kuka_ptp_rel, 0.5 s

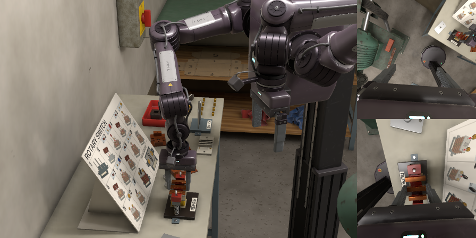R joints 82 5 -112 87 -67 -7 -75, 404 27 82, 0 0 -100, 92 -39 0, 49. L joints 28 139 -9 132 -76 48 121, 285 387 446, 0 0 -100, 0 -100 0, 110. Torso joints 880. Base. Camera 767 1374 1068, -23 -85 -47, -96 27 -2

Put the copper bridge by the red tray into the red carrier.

R: PTP_REL {A1 0.01, A2 -0.14, A3 0.04, A4 -0.29, A5 -0.02, A6 0.19, A7 -0.12}
R: GRIP(69.5)
L: PTP_REL {A1 -0.10, A2 -0.01, A3 0.04, A4 -0.06, A5 0.01, A6 -0.01, A7 0.00}
